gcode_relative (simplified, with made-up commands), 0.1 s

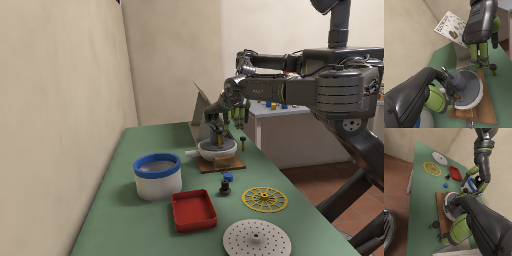R 371 -11 126, 0 0 -100, 44 90 0, 68, tips 15 5 124, 24 89 126, 6 89 126, -10 40 66, -22 39 59. L 476 121 147, 4 -15 -99, -55 82 -14, 33, tips 15 -23 124, 24 -71 125, 6 -71 125, -10 -40 64, -21 -39 59. Base. Camera 519 1033 457, 6 -95 -31, -100 -4 -7

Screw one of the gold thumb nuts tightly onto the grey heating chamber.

T1 G91 G1 X0.0 Y0.0 Z0.0 A0.0 B0.0 C0.0 S68.2
T2 G91 G1 X0.0 Y-0.8 Z0.2 A1.8 B1.0 C7.2 S33.2
